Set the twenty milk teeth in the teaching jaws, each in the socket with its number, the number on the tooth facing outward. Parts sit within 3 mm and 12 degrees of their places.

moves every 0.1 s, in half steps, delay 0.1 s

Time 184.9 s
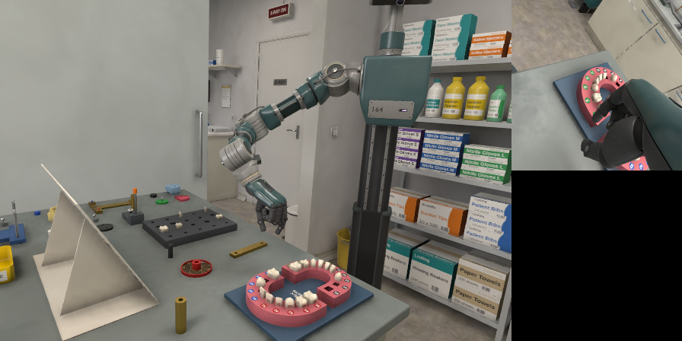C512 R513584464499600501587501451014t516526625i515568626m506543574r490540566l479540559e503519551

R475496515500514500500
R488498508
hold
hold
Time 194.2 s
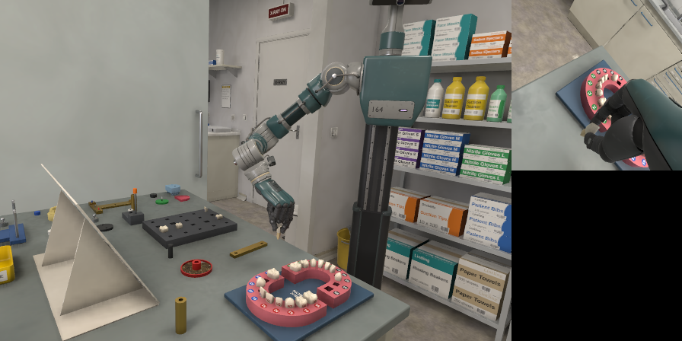C512 R530585463499600501589501455001t515536624i516559626m506545563r490542556l478542551e515535547

R610492407499432499500
R606492411500434500500
R589496425500444500500
R570502443500458500500
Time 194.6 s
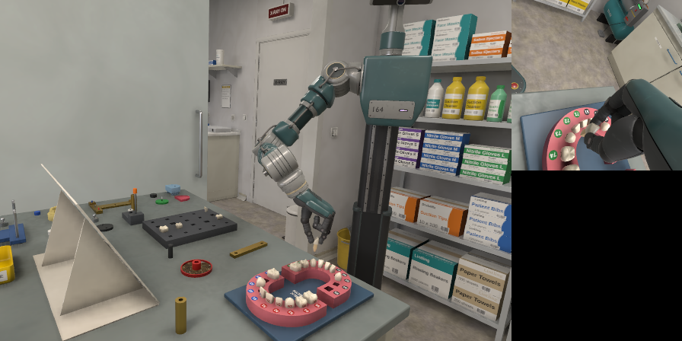C512 R552584444500600500600500503001t515536624i516559626m506545563r490542556l478542551e524537517

R541514470500478500500
R516522491
R501518504
hold
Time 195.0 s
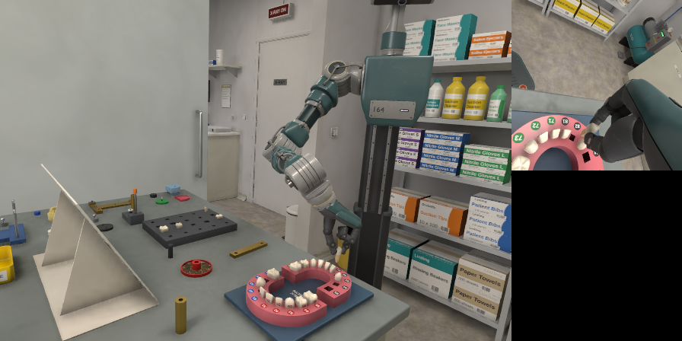C512 R559587438500600501599500517001t515536624i516559626m506545563r490542556l478542551e528537510

hold
hold
R506510497499500501500
R510520496
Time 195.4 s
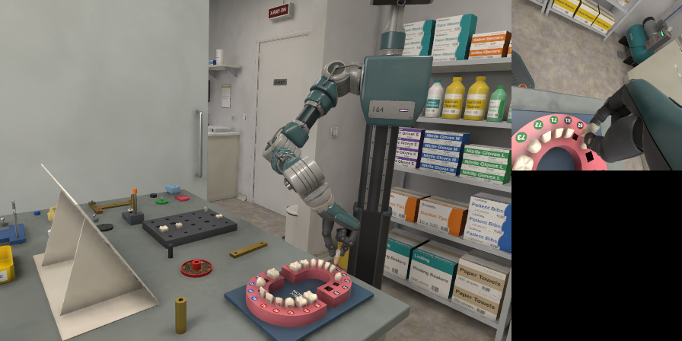C512 R559588438500600501599500517001t515536624i516559626m506545563r490542556l478542551e528537510

R509530497
R507532499
R503534500497500500500
R501532501
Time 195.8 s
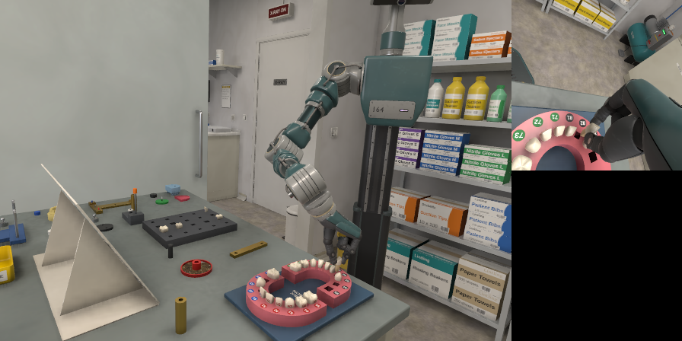C512 R560594437500600500599500517001t515536624i516559626m506545563r490542556l478542551e530539510

R499526501
R500518500500500500500
R503512500
R503508500
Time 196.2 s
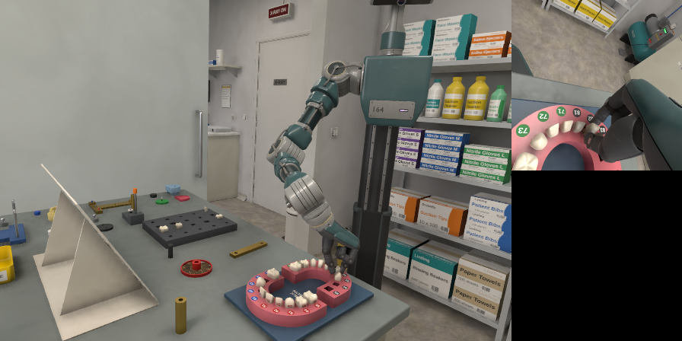C512 R559599437500600499599500517001t515536624i516559626m506545563r490542556l478542551e532539509

R503504500
hold
hold
Rt500504499i501495499
R503498500t499500500i500500501
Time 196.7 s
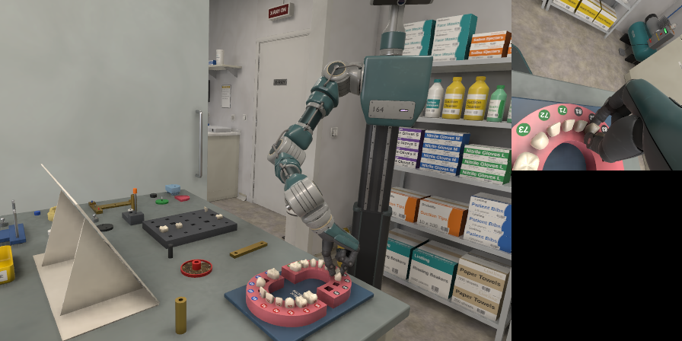C512 R559600437500600499599500517001t515536624i516559626m506545563r490542556l478542551e532539509

Rt500499500i500501500
Rt500499500i500502500
R501498501t500498500i499502499
R503494503t500497500i499503500
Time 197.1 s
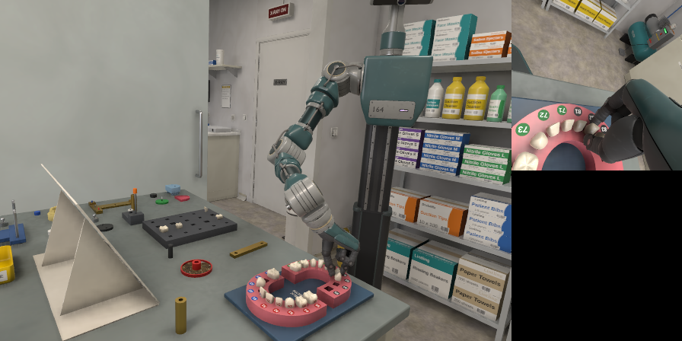C512 R559600437500600499599500517004t515534624i516560626m506545563r490542556l478542551e532539509

R503480503t500492500i499508500m500499504r500500503l500499503
R501462504500502500500i500507500r500499504
R490432510500518500500t500495500m500499508r500497505l501498506
R474410522500536500500r500499506l500499504
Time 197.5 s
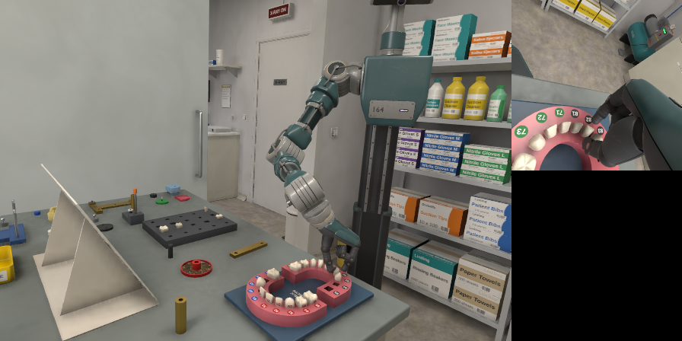C512 R559592438500600499599500512014t515526624i515568626m507543567r490541560l478540554e529539512

R449406545500556500500l500500502
R427416566500568500500m500500502r500501503l500500502e446494614
R414430581501572499500m500500502r500500502
R411442586501570499500m500500502r500500502
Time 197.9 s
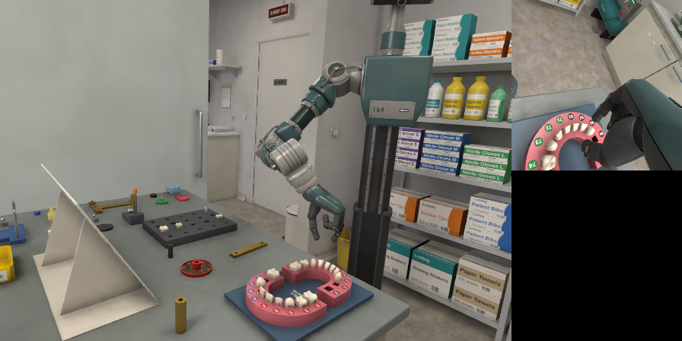C512 R547576447499600499597500474015t515526624i515569626m507543571r490541564l478540557e518537534

R410454591501568499500m500500502l500500502
R409464593500566500500
R412472596500564500500e486450645
R415478599500562500500e504452639
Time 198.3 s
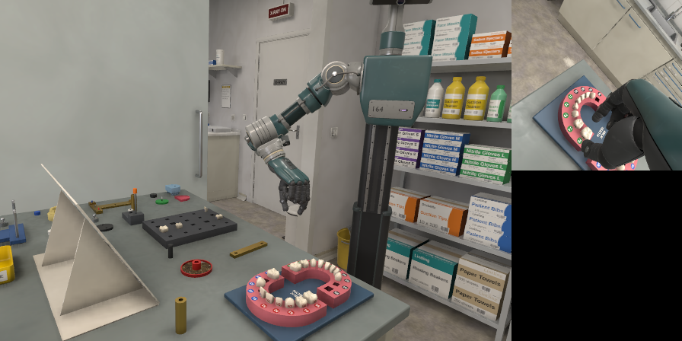C512 R527567466500600499573500432015t515526624i515569626m507543574r490540566l478540559e512528565

R418486599501560499500e526462630
R416494601501560501500l501499500e547478617
R416500604501558501500
R416506606501558501500
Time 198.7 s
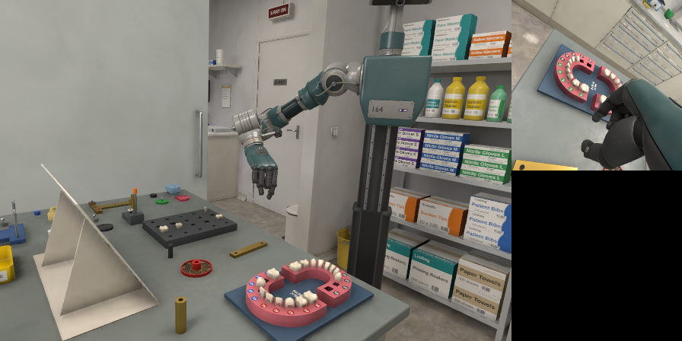C512 R509564487500600499537500407015t515526624i515569626m507543574r490540566l479539559e520523589

R416512609500558500500
R416518612501558499500
R420524614503558500500
R422530612503556500500
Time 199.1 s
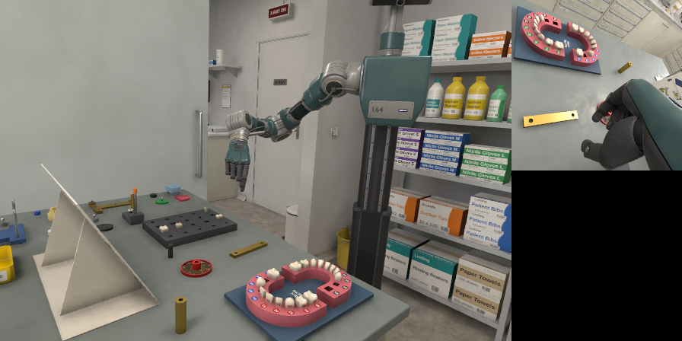C512 R490567513500600500491500400015t515526624i515569626m507543574r490540566l479539559e537525603

R424536612501554501500
R426542611500554500500
R430548610500554500500
R432554608501554499500
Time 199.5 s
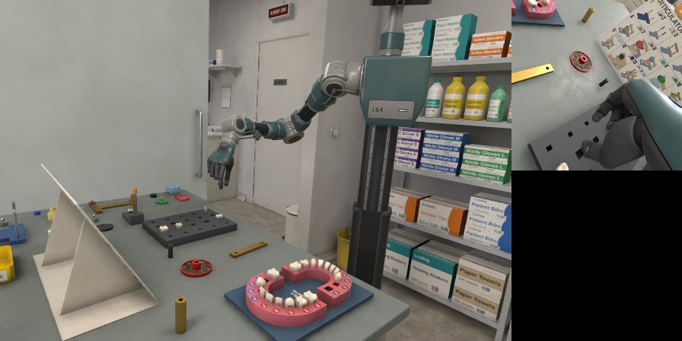C512 R475575536500600499454499411015t515526624i515569626m507543574r490540566l479539559e549528607

R436564604503554500500
R443570594500550500500
R461572572500540500500
R477566546500528500500
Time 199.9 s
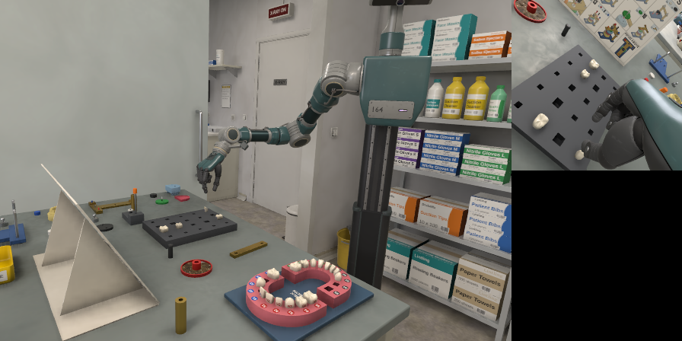C512 R464586555500600500429500430015t515526624i515569626m507543574r490540566l479539559e555532605

R492554518503516500500
R500538503
R503520497
R503508497500500500500
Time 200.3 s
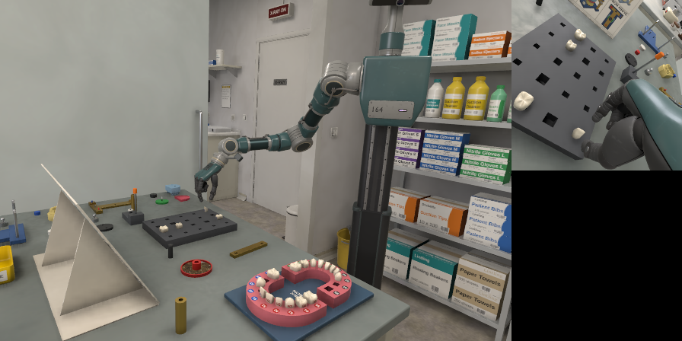C512 R462596559500600501422500437015t515526624i515569626m507543574r490540566l479539559e556535602

hold
hold
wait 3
R500500497
hold
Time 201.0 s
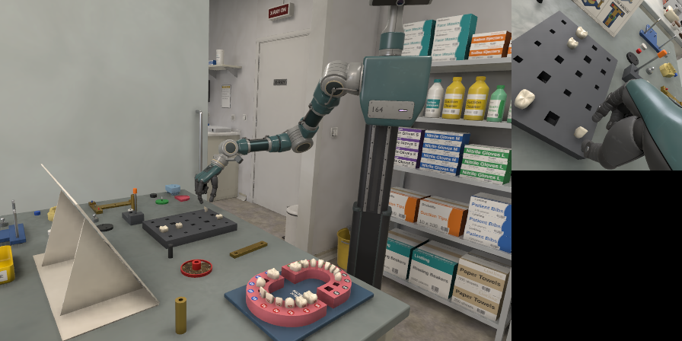C512 R462596559500600501422500437015t515526624i515569626m507543574r490540566l479539559e556535602

hold
hold
R502512496501500499500
R503526494
R502534496501500499500
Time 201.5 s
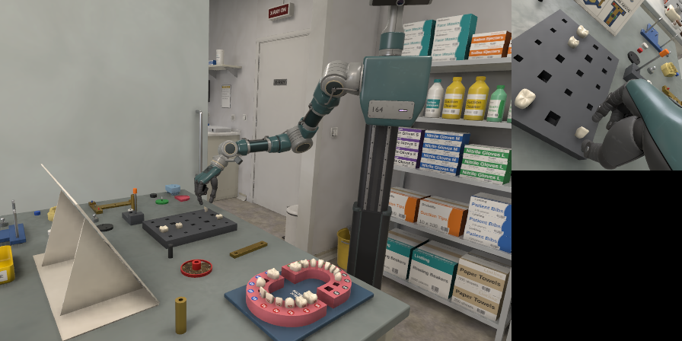C512 R462599559501600501422501437015t515526624i515569626m507543574r490540566l479539559e555536601

R502530496
R502522496
R501514499
hold
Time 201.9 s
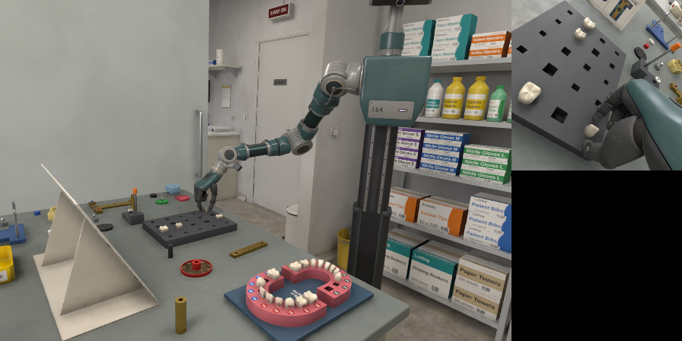C512 R462604558501600501422502437015t515526624i515568626m507543574r490540566l479539559e555538600

hold
Ri500499500
hold
Rt500503500i500496500
R503502497t500505500i500494500
Rt500505500i500493500
Rt500505500i500493500
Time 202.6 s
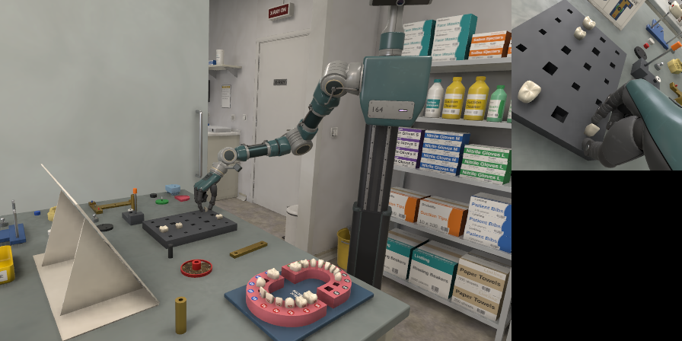C512 R462604558501600501422501437009t515530625i515564626m507543574r490540566l479539559e555538599

Rt500504500i501492499
Rt500504500i501492499
Rt500505500i501493500
R503502500t500502499i500497499
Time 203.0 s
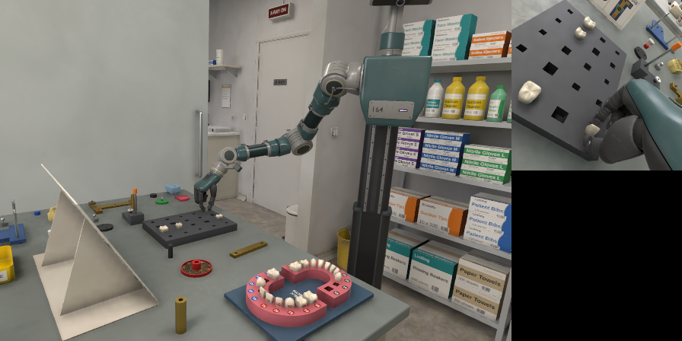C512 R462604558501600501422501437002t515533625i516558626m507543574r490540566l479539559e555538599

Rt500506498i501494497m500500499r500500499l500501499
Rt501509497i502491496m500500497r500500497l501500497
R503500500
R504488499m500500497r500500497l501500497
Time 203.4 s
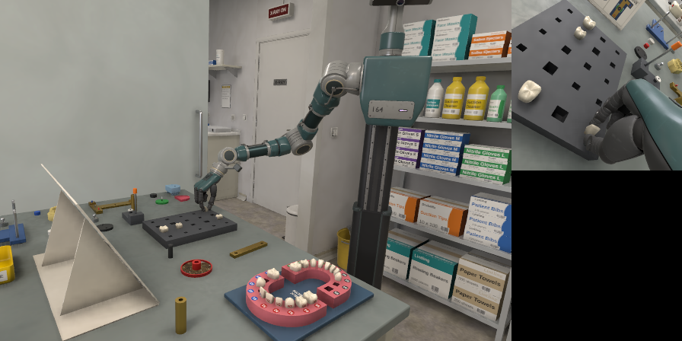C512 R462604558501600501422502437001t515534624i516558625m507543571r490540564l479539557e555538600

R503472497i501491497m500500497r500500497l500500497
R503448497m500500497
R506432492m500500497r500500497l500500498
R517440451500502500500m500500497r500500497l500501498
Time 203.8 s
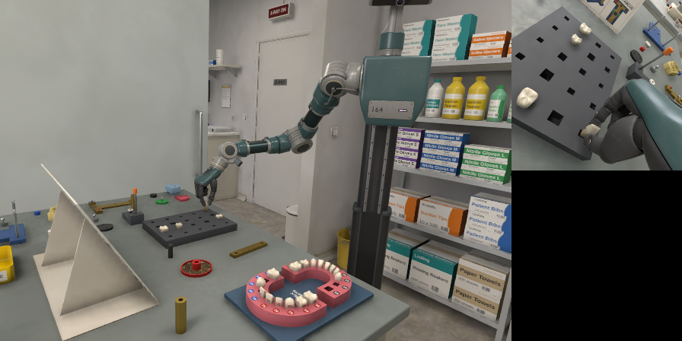C512 R462593557501600502422502438001t515534624i516558625m507543568r490540560l479539554e555535602

R528458407499506499500
R538476377499510499500m500500497r500501497l500501498
R542484370500514500500
R544490368500514500500e501554425
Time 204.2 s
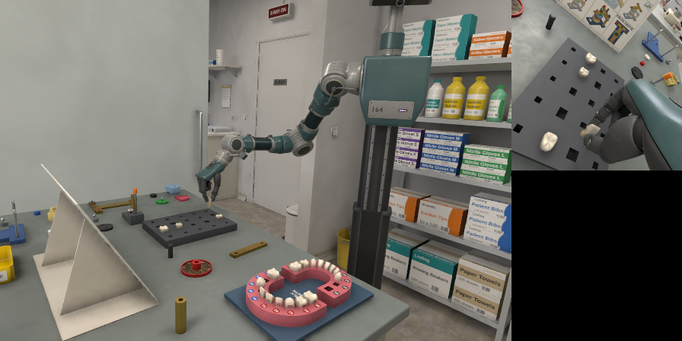C512 R470588532501600501417501444001t515534624i516558625m507544565r490541557l479540552e555541596

R544490368500514500500m500501498r499501499l500501499
R545492370500514500500
R546492371500514500500
R545492373499514499500m500501499r500502499l500501500
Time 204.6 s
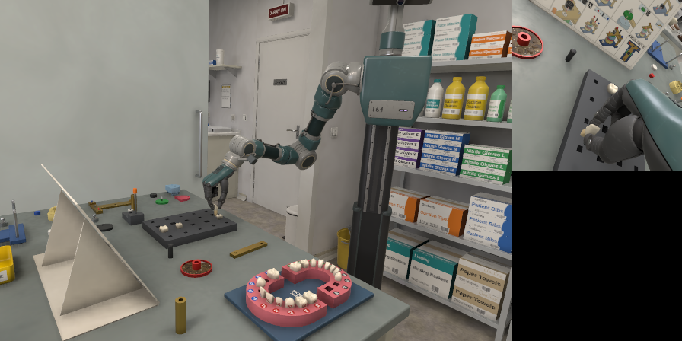C512 R479587505501600501412501452002t515534624i516558625m507545563r490542557l478541551e556552577

R546492371499514499500
R548494373500516500500
R549492374500516500500
R551492373499514501500e490508405
